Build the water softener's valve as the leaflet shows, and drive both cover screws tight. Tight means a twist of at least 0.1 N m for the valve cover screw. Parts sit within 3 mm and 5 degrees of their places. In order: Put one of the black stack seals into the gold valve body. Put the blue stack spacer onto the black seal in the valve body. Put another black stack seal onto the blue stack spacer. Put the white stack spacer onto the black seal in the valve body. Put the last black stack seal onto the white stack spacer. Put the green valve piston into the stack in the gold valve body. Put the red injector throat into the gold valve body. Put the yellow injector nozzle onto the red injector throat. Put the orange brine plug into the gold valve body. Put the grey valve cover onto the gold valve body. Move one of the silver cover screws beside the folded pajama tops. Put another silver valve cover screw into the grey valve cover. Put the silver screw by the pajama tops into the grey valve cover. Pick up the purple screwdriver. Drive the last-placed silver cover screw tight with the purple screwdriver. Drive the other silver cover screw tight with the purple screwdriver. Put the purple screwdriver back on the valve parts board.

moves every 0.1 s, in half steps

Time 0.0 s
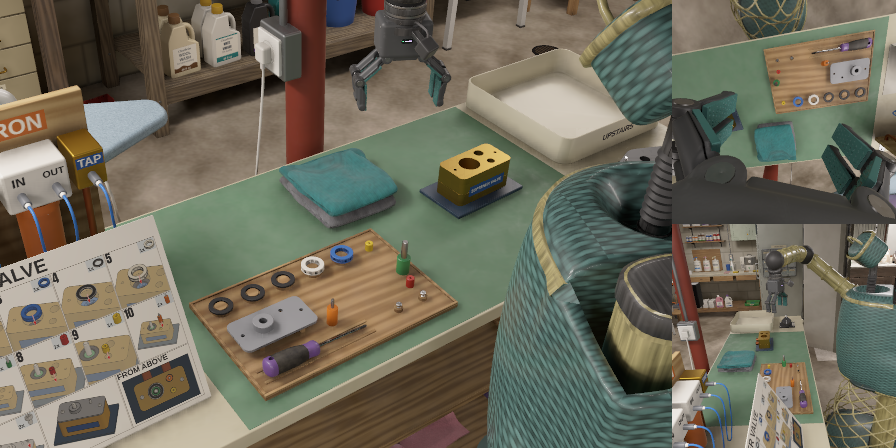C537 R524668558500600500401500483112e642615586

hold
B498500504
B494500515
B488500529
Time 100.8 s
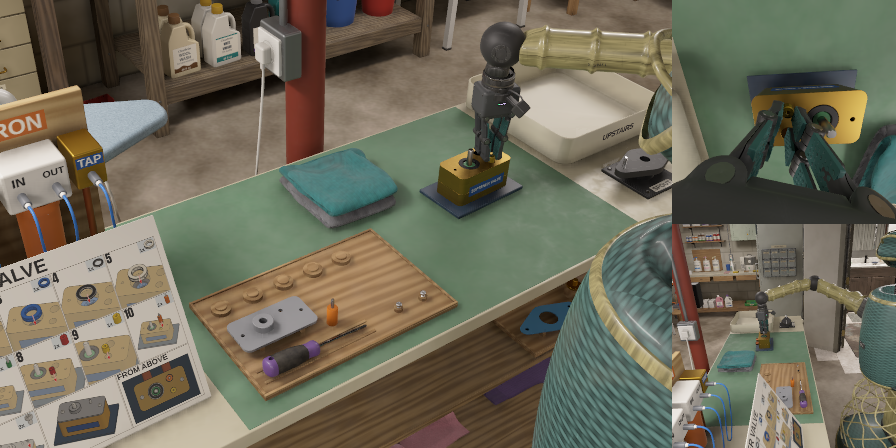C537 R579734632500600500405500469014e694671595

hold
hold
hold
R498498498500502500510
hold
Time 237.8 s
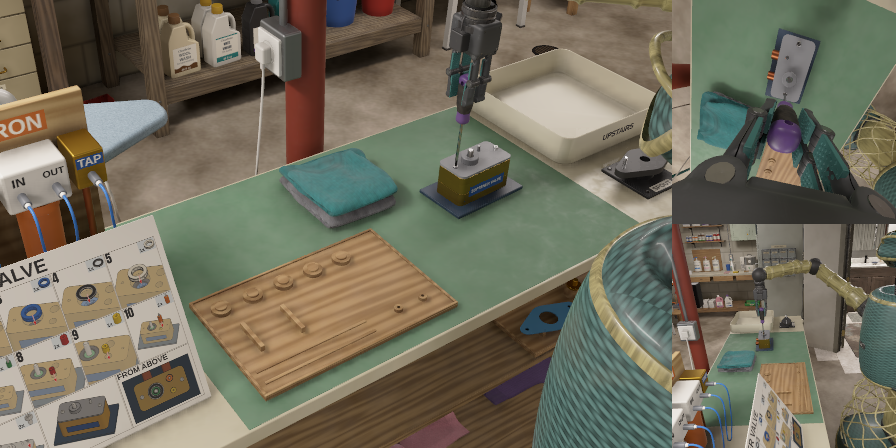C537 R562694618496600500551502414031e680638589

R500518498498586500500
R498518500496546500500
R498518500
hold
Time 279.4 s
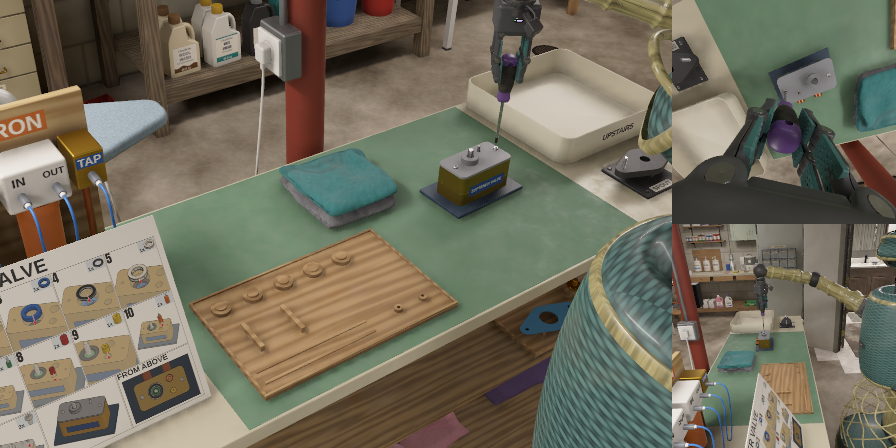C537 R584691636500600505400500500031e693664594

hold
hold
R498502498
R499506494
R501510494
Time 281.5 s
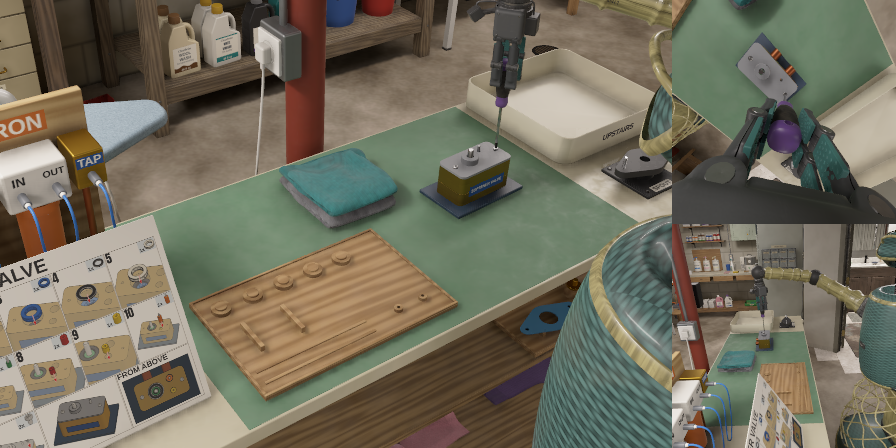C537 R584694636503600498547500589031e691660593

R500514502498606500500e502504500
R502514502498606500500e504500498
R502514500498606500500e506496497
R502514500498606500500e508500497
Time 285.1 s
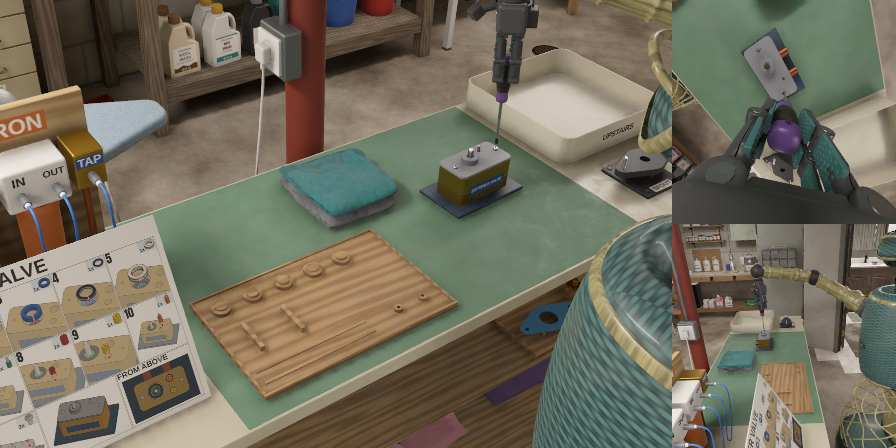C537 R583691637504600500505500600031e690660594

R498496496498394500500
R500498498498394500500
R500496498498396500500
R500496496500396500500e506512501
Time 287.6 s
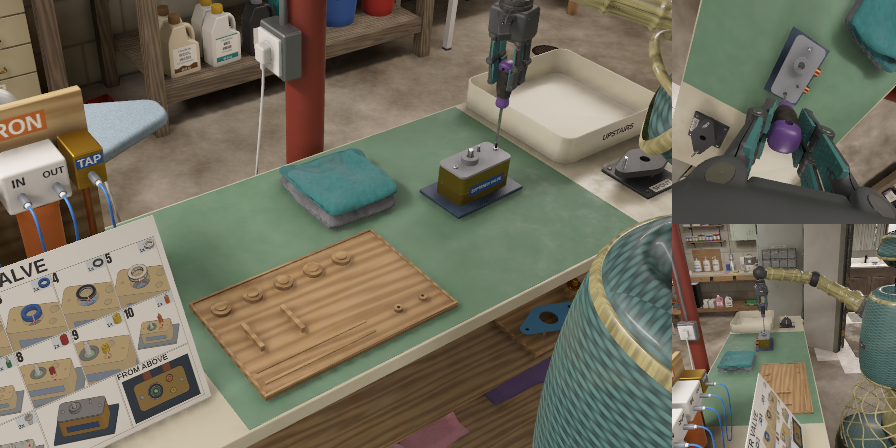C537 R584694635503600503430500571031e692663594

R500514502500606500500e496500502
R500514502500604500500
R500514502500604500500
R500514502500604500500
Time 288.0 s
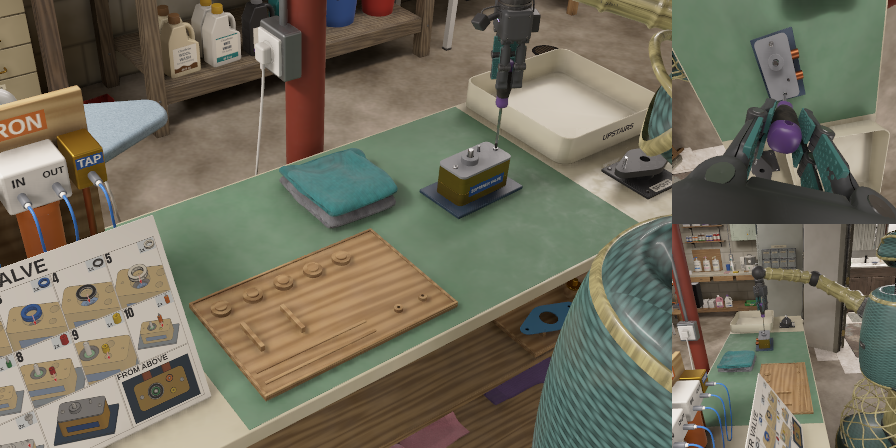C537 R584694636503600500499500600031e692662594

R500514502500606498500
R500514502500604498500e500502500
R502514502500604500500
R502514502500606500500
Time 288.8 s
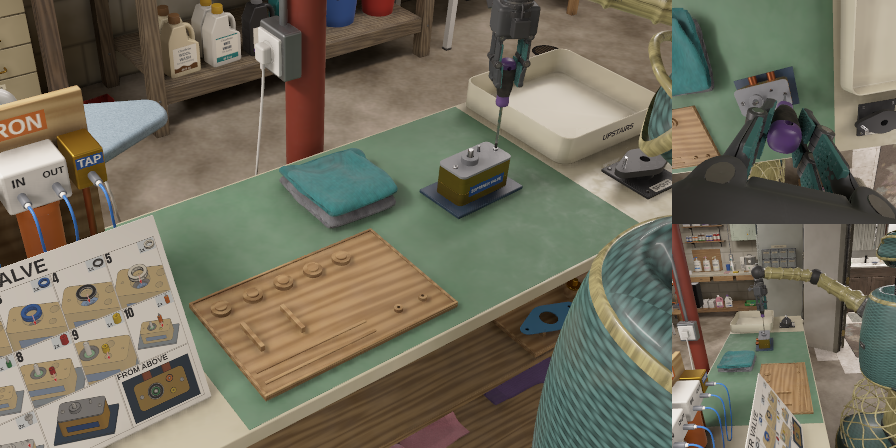C537 R584694636499600496600501505031e693659592

R502514500500606500500
R502514500498606500500
R502514500498604500500
R502514498500604500500
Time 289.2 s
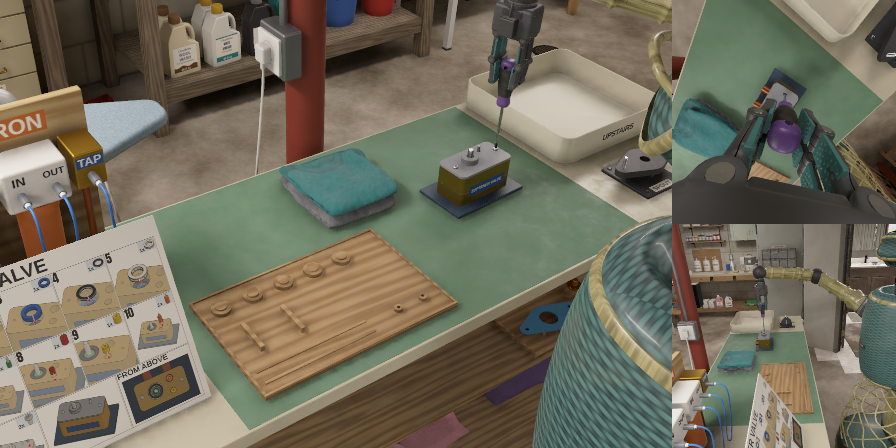C537 R584694636496600498575501434031e695658591

R502514498500606500500e508500497
R500514498498606500500e508500497
R500514500498602500500e502496498
R500514500498570498500
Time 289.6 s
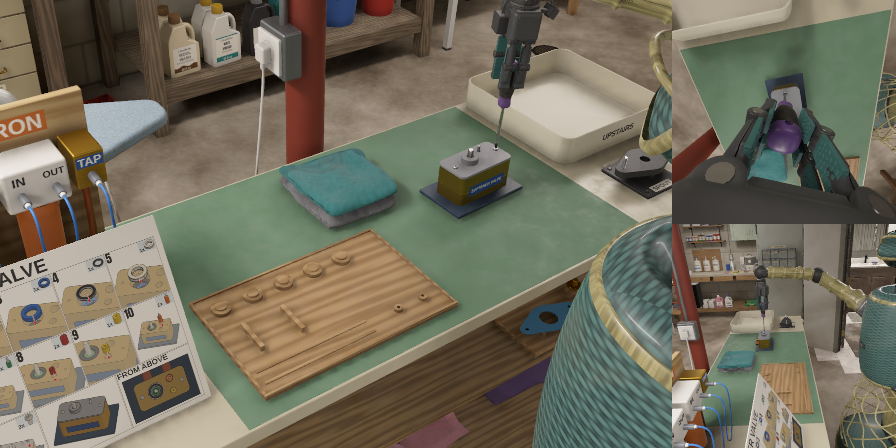C537 R585694636495600501509501400031e697656590

R500514500498530498500
R500514500
hold
hold
R500508500498498500500
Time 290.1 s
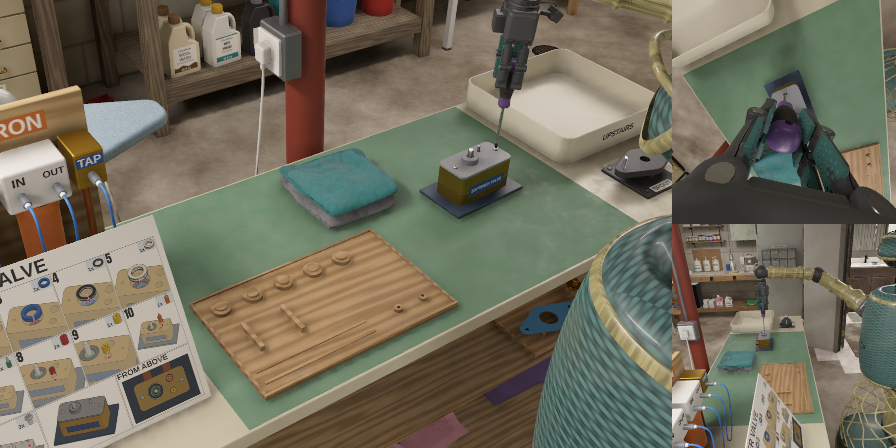C537 R585694636496600501496501400031e697656590

R500498500498490500500
R500496500498460498500
R498494500498424498500
R498494500500404498500
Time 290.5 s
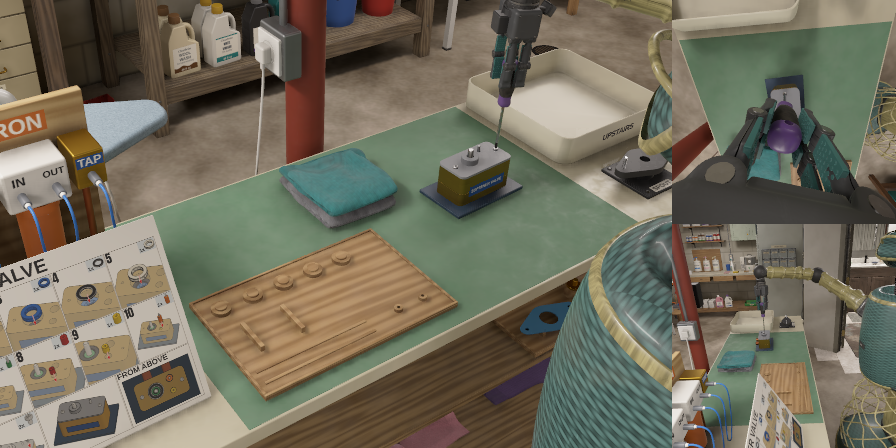C537 R585694636496600499534500406031e696656590

R498494500500400500500e491510507
R500498502498400500500
R500498502498398500500
R498496502500396500500
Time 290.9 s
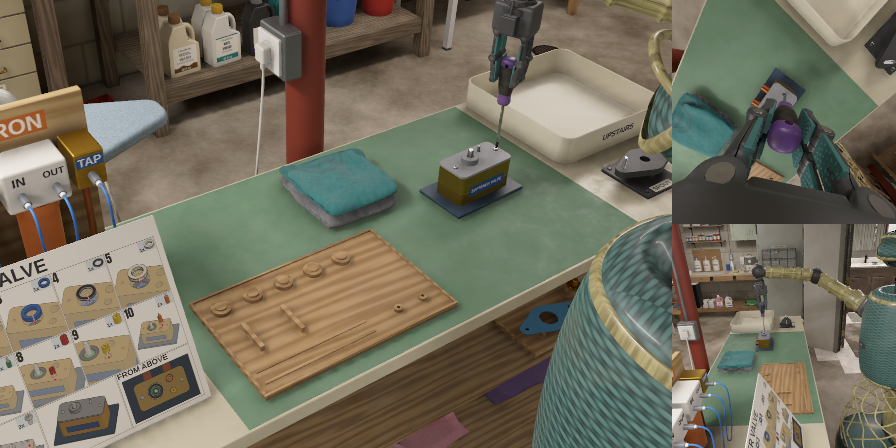C537 R584693637498600496589500455031e694658591

R496494500500394500500e489510507
R496496500500394500500
R496500500500396500500
R498496498500396500500
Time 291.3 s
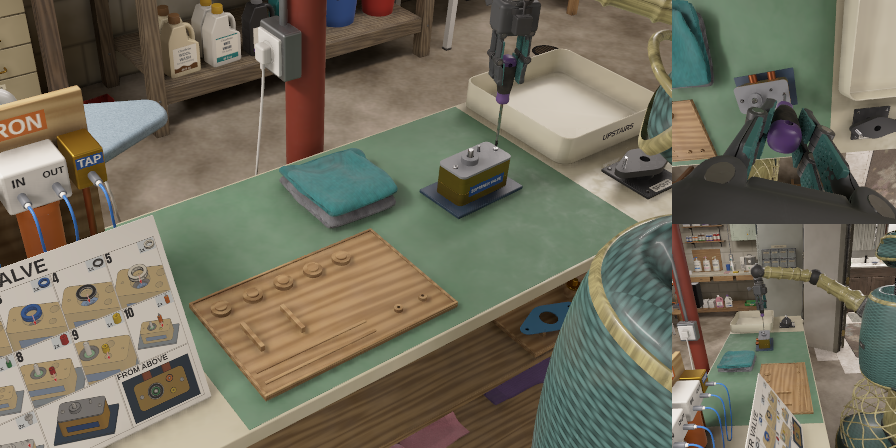C537 R584693637500600496595501530031e692659593

R498496498500394500500
R496496498498394500500e491512507
R496498498498396498500
R498498498500394498500
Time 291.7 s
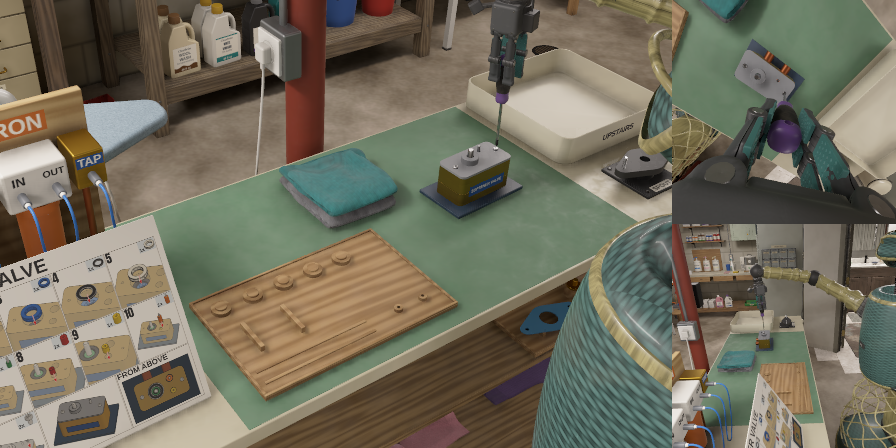C537 R584692637503600497555501584031e690661594

R498496498500394500500
R498494496498394500500
R500496498498396500500e502510502
R500496498500396500500
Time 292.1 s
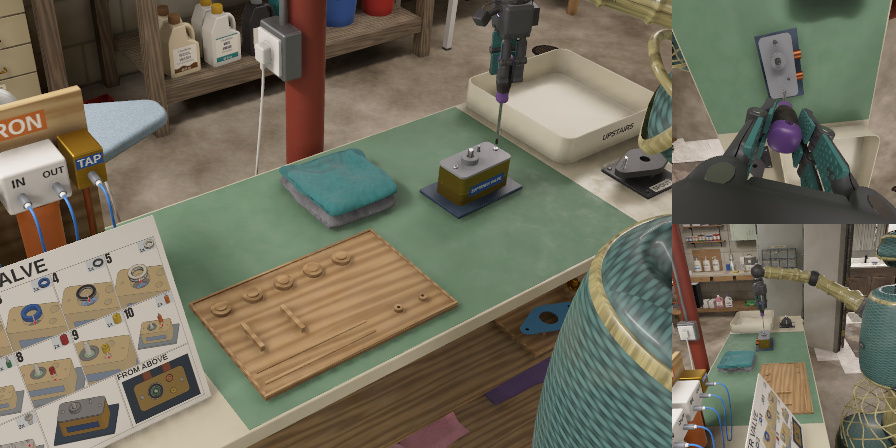C537 R584692637504600501471501596031e690661594

R500496498500394500500
R500496496498394500500
R500498498498394500500e506514501
R502498498500394500500
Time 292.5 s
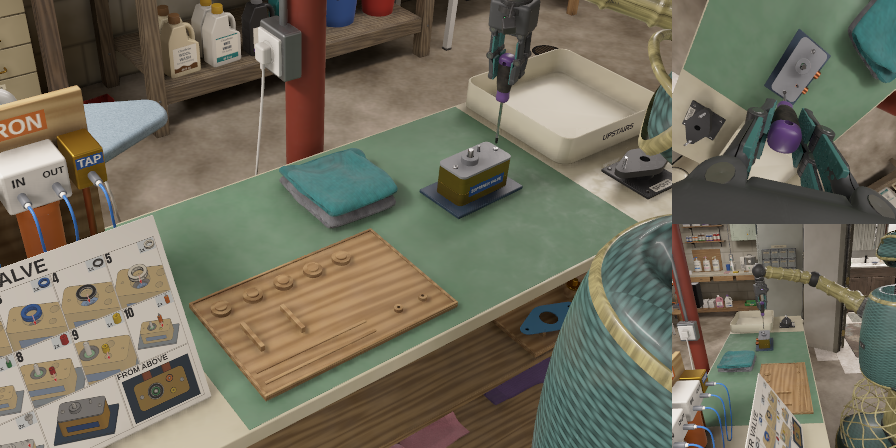C537 R584691636502600503412501547031e692663594

R502500498500396500500
R500496498500416500500
R500498498500456500500
R498498498500486500500
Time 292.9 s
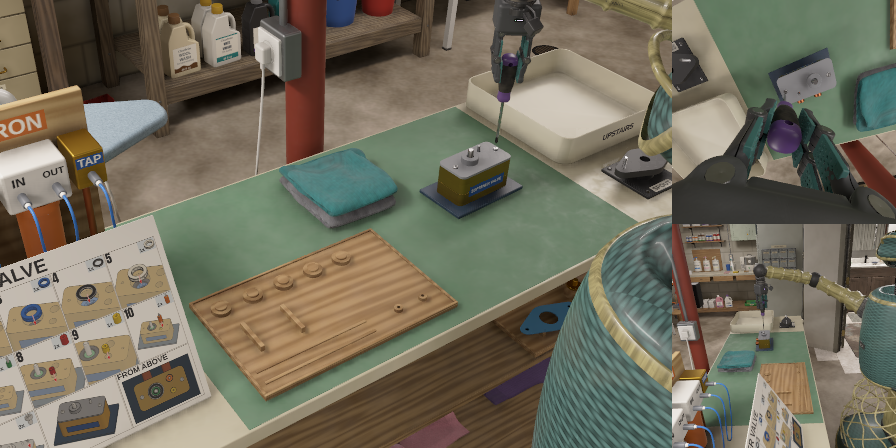C537 R584691636500600504400500500031e693665594

hold
hold
hold
R500504496
R499510494
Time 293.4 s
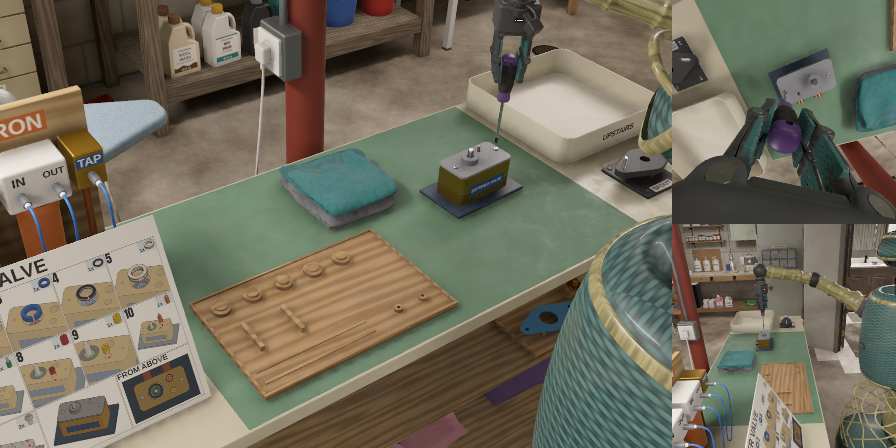C537 R584691636500600504400500500031e693665594

R498514496
R498512498
R500510498
R500510498500502500500
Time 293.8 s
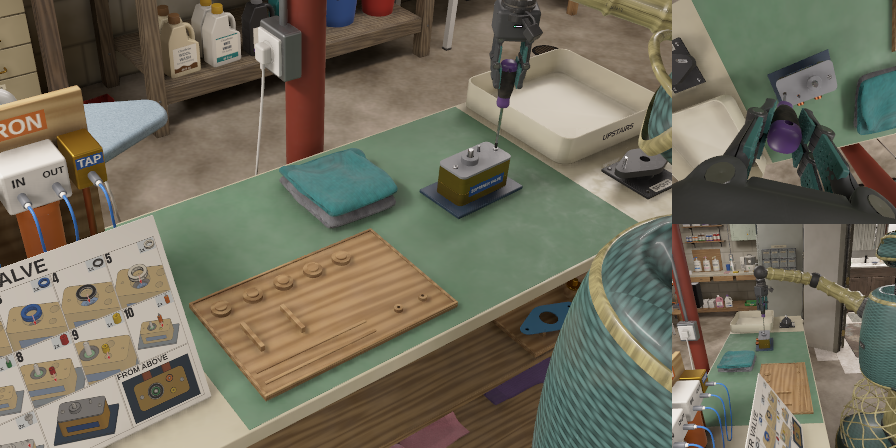C537 R584694635500600504400500500031e694665594

R500510500500512500500
R498512500500530500500
R498514500500562500500e498504502
R498514500500588500500e494504503
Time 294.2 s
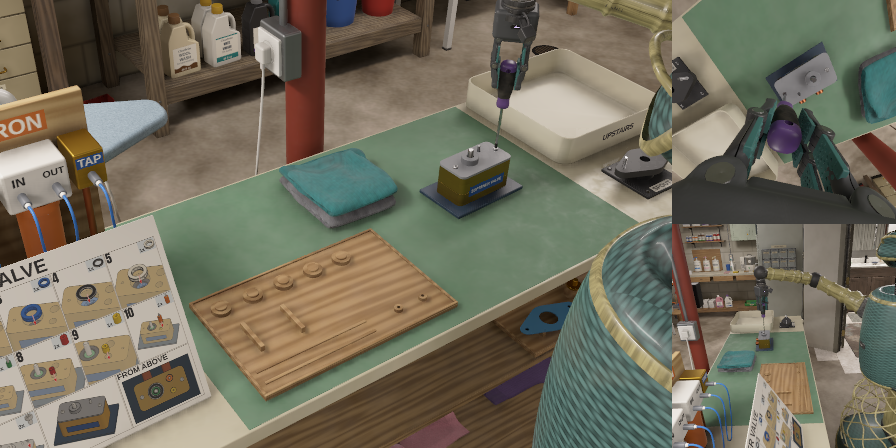C537 R584694635501600504401500516031e693665594

R498514500500602500500e496500502
R500514502500604500500e498496500
R500514502500604500500e498496500
R500514502500604500500e496498502
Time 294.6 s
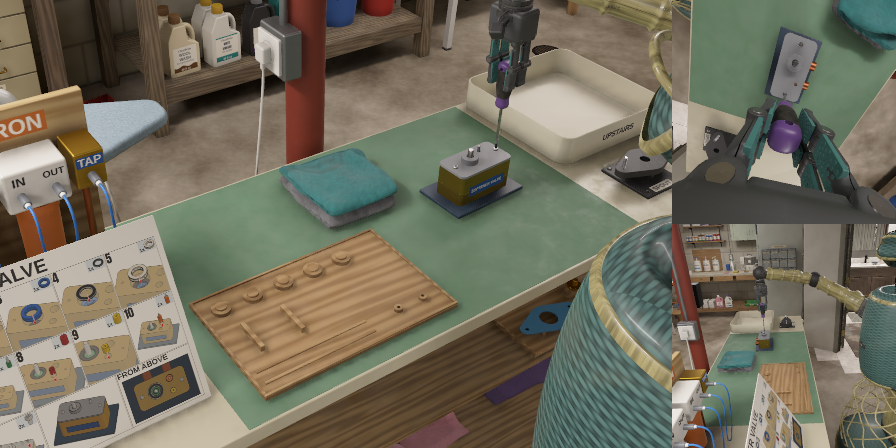C537 R584694635503600502445500583031e692664594

R500514502498606500500
R500514502498606500500
R500514500500604500500
R500514500500604500500
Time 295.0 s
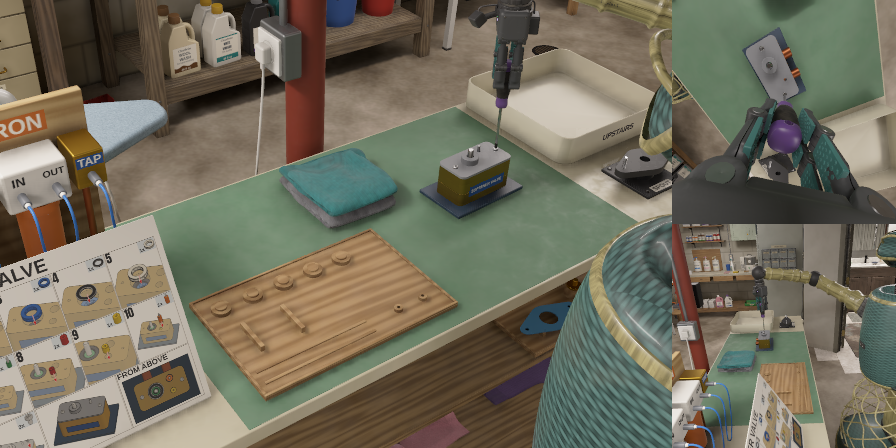C537 R584694635503600500518500598031e692662594

R500514500498606500500e500502500
R502514502498604500500
R502514502498604500500
R502514500498606500500
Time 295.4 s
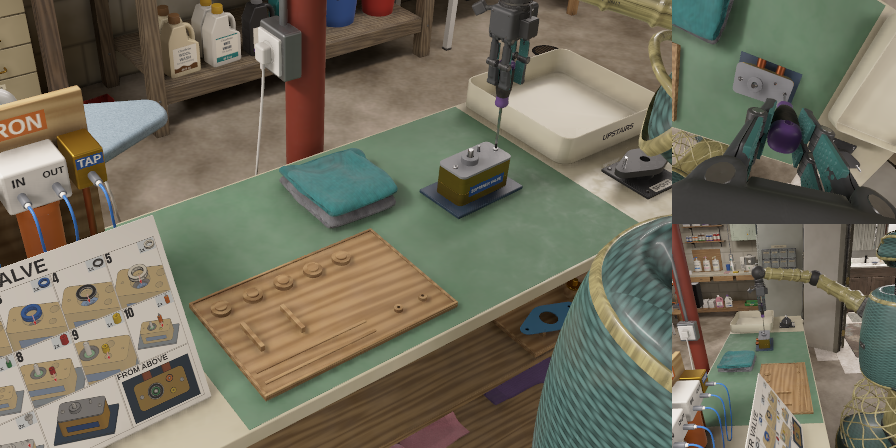C537 R584694636501600498581500559031e692661593

R500514500498606500500
R500514500498604500500e506502499
R502514500498606500500e506504499
R502514500498606500500
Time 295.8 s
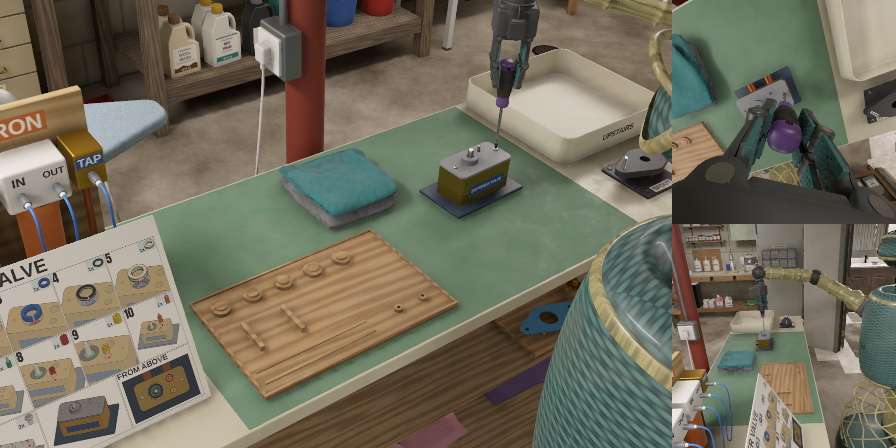C537 R584694636499600498599501485031e693660592

R502514498498604502500
R502514498498604500500
R500514498498606500500
R500514498498606500500e504500498
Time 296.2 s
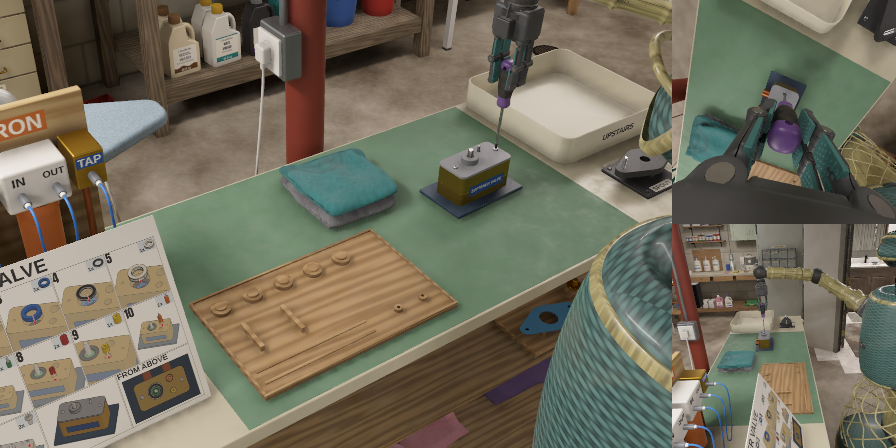C537 R584694636496600499561502421031e695658591

R500514498498606500500e506502499
R500514500498602502500
R500514500498570500500
R500514500498530500500
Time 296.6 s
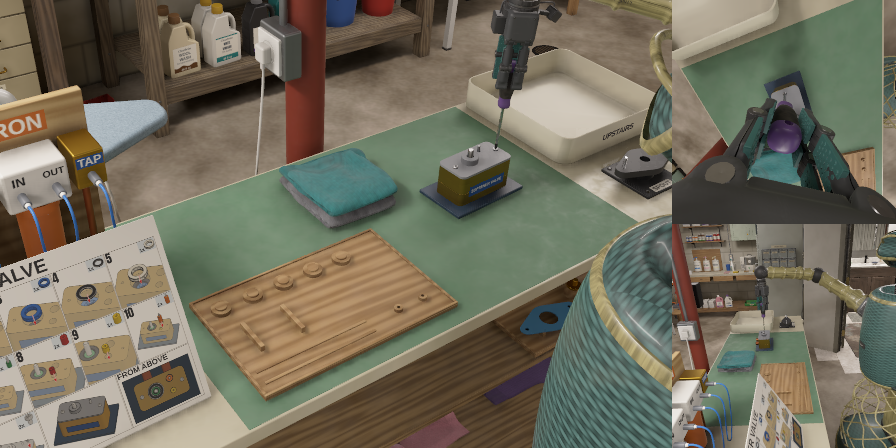C537 R584694635496600502499502400031e696657590

hold
R500514500
hold
R498508500498496500500
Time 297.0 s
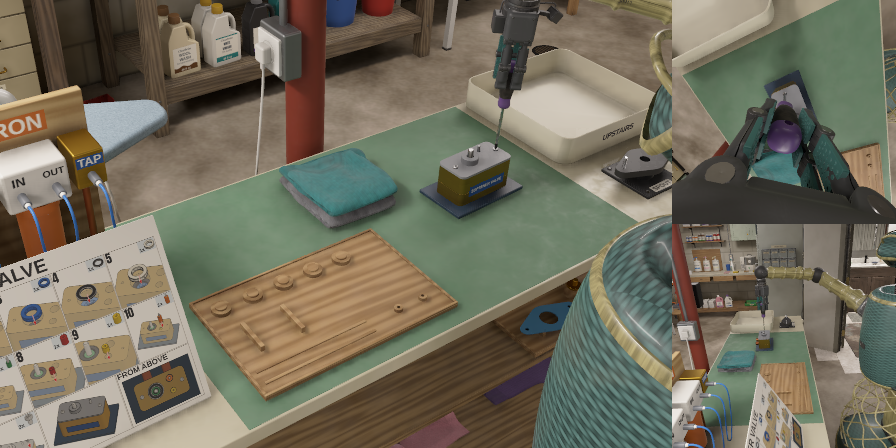C537 R584694635496600502496501400031e697656590

R500498500498490500500
R500494500498460500500
R500494500498424500500
R500494498498404498500e493510505
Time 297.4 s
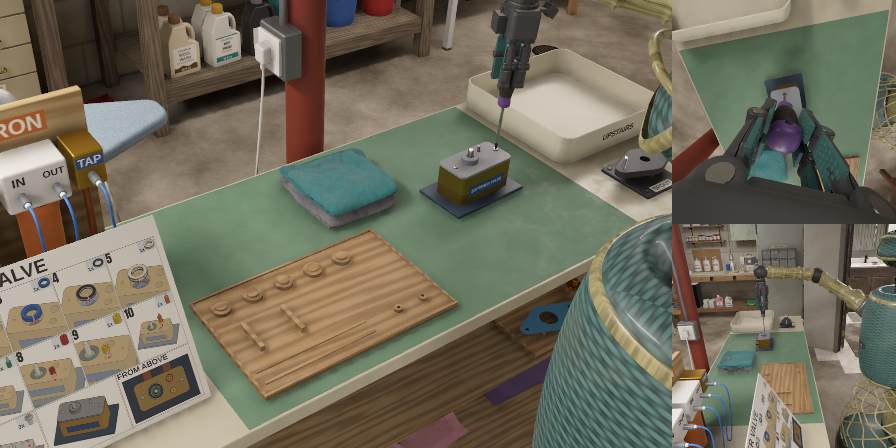C537 R585694636496600500517501401031e696657590

R500494500500400498500
R500496500500398500500
R500494500498400500500
R500494498500400500500e491510507
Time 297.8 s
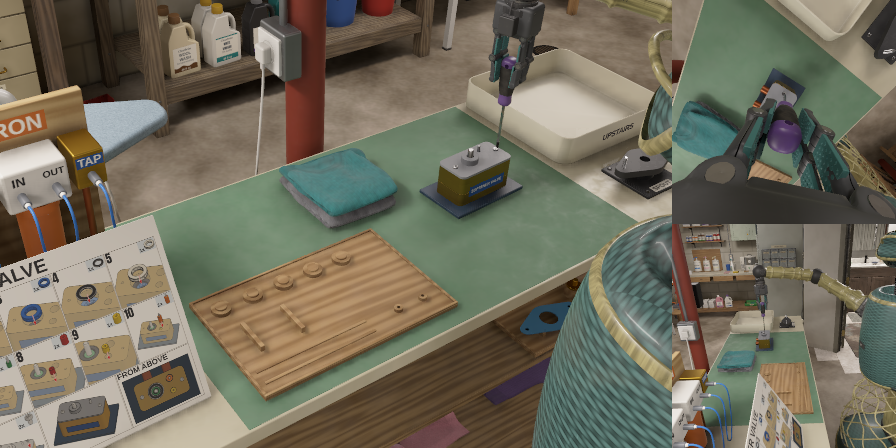C537 R585693636497600497579500439031e695658591

R498496500500396500500
R500498500500394500500
R500494500498394500500
R498494498498394500500
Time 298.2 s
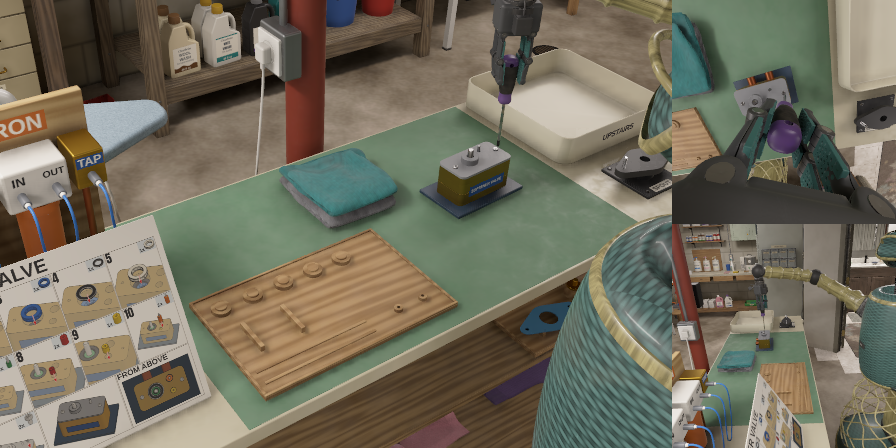C537 R585692636500600496598501521031e693659592

R498496496500394500500e493510505
R498496496500394500500
R500496498500394500500
R498496498500394500500
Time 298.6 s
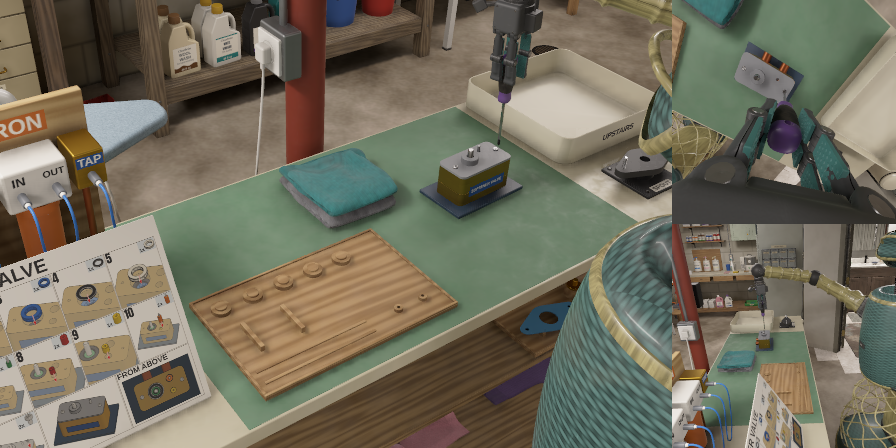C537 R585691636502600498554501584031e692661593

R498498496500394498500e498510504
R498500498498418498500
R498500500498458500500
hold
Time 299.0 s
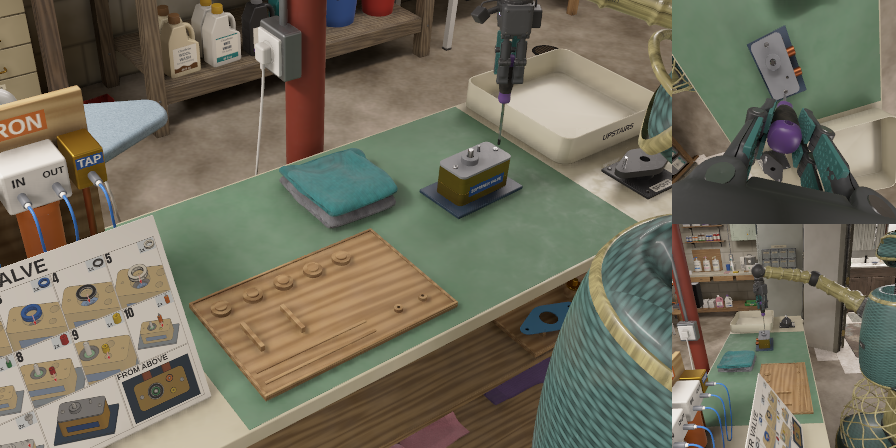C537 R584692636504600499500501600031e691662594

hold
R500498498
hold
hold
hold
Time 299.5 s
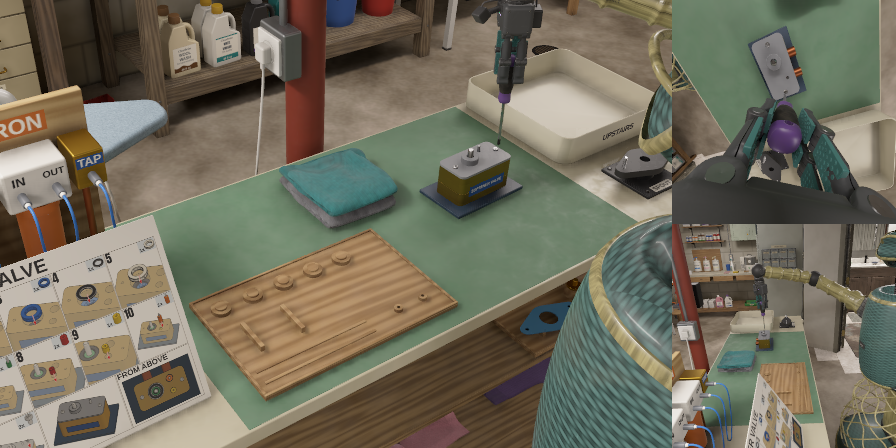C537 R585691636504600499500501600031e691662594

R496504500
R494510501502500500500
R494512499
R498510498
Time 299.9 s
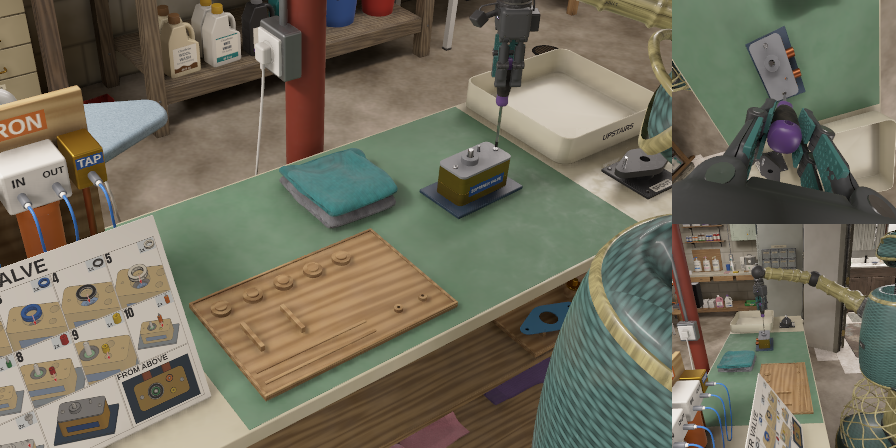C537 R584694636504600500500500600031e691662594

R500508498
R500510500500502500500
R500510500500512498500
R498512500500530498500
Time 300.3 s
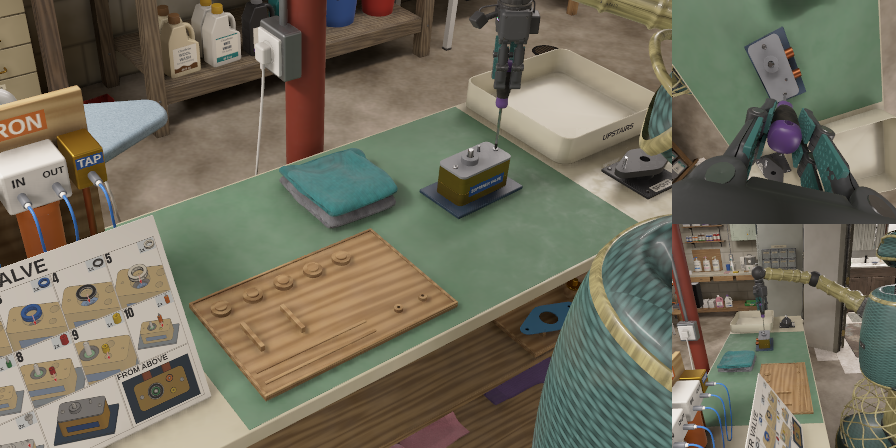C537 R584694636503600500506500600031e691663594

R500514500500560498500
R500514500500588500500
R500514502500602500500e504502498
R500514502500604500500e502504500
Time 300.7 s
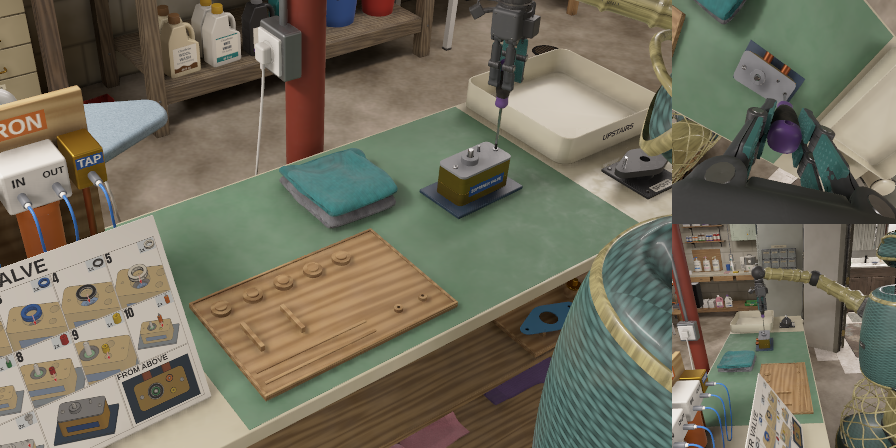C537 R584694636502600498565500576031e692662594

R500514502500604498500
R500514502500604500500
R500514500500604500500
R500514500500604500500
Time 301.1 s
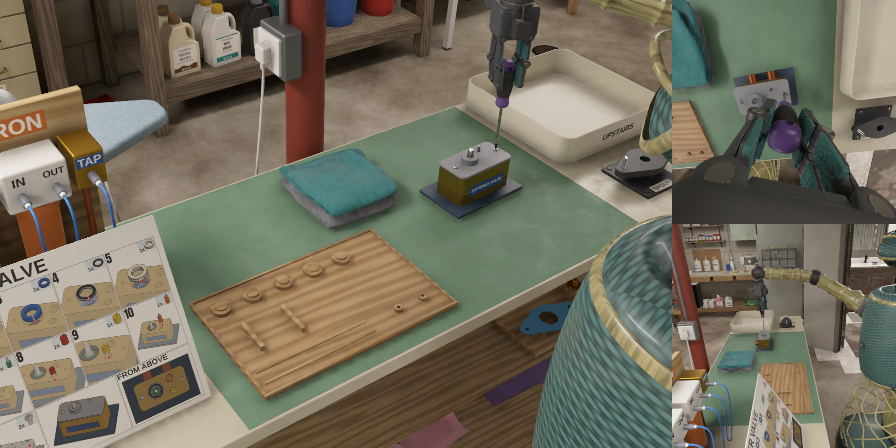C537 R584694636500600497599500511031e692660593

R500514500500604500500e508502497
R502514502498604500500e510504497
R502514502498604500500e513502495
R502514500500606500500e511498495
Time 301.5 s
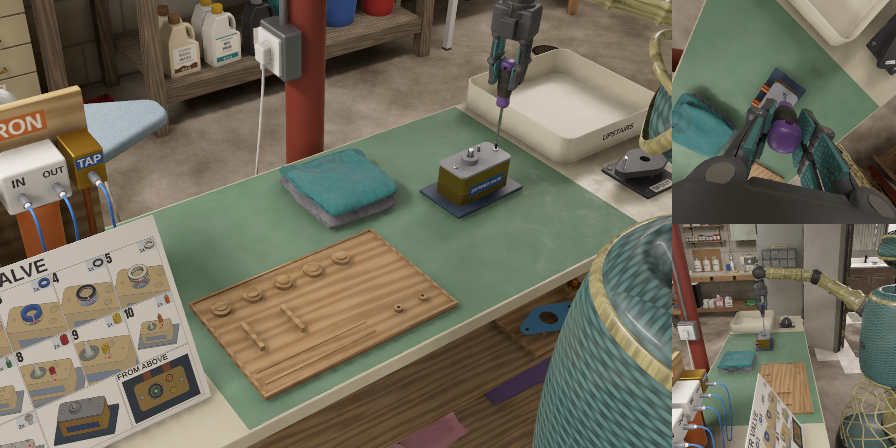C537 R584694636497600497579501439031e694659592

R500514498500604500500e511498495
R500514498500604500500e509496495
R500514498500604500500e509496495
R500514498500600500500e506498497
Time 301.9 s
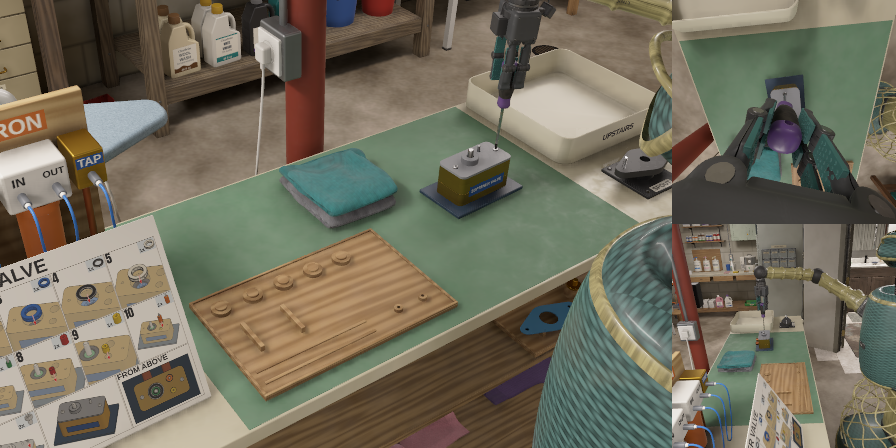C537 R584694636496600501516501401031e696658591

R500514500498568500500e504500498
hold
R498514502498508500500
hold
